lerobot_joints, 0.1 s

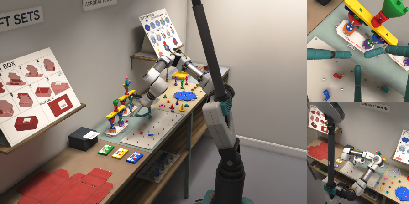R joints 135 18 -94 114 -105 90 0, 603 44 100, 64 -4 -76, 6 -99 10, 30, tips 0 -21 168, 18 11 167, -18 11 167. Torso joints 128. Camera -228 1682 1002, 35 -84 -40, -92 -39 0
{"j1.pos": 134.9, "j2.pos": 18.2, "j3.pos": -94.1, "j4.pos": 113.7, "j5.pos": -105.5, "j6.pos": 90.1, "j7.pos": -0.1, "grip.pos": 17, "thumb_x.pos": 0.0, "thumb_y.pos": -21.3, "thumb_z.pos": 167.6, "index_x.pos": 18.3, "index_y.pos": 10.6, "index_z.pos": 167.1, "middle_x.pos": -18.4, "middle_y.pos": 10.5, "middle_z.pos": 167.5, "t1.pos": 128.3}

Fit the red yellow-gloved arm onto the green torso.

{"j1.pos": 131.3, "j2.pos": 19.8, "j3.pos": -92.4, "j4.pos": 109.1, "j5.pos": -96.8, "j6.pos": 89.4, "j7.pos": -0.9, "grip.pos": 17, "thumb_x.pos": 0.0, "thumb_y.pos": -21.7, "thumb_z.pos": 167.1, "index_x.pos": 18.4, "index_y.pos": 10.6, "index_z.pos": 167.1, "middle_x.pos": -18.1, "middle_y.pos": 10.9, "middle_z.pos": 166.9, "t1.pos": 128.6}
